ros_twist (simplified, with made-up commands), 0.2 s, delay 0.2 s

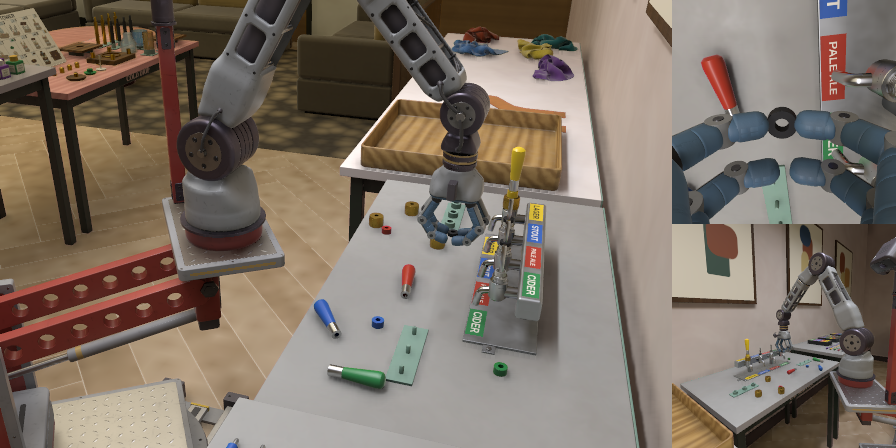R 687 -286 124, 1 0 -100, 77 -64 0, 16, tips 18 -17 130, 18 15 130, -18 11 129, -18 -11 129. Base. Camera 130 -1254 700, 29 85 -45, 95 -31 2

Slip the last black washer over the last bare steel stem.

twist: {linear: {x: 0.013, y: -0.103, z: 0.076}, angular: {x: 0.01, y: -0.01, z: 1.47}}
gripper: {position: 0.001}
thumb: {thumb_x: 0.000, thumb_y: 0.000, thumb_z: 0.000}
index: {index_x: 0.000, index_y: 0.000, index_z: 0.000}
middle: {middle_x: 0.000, middle_y: 0.000, middle_z: 0.000}
ring: {ring_x: 0.000, ring_y: 0.000, ring_z: 0.000}
cmd_vel: {linear: {x: 0.000, y: 0.000}, angular: {z: 0.00}}
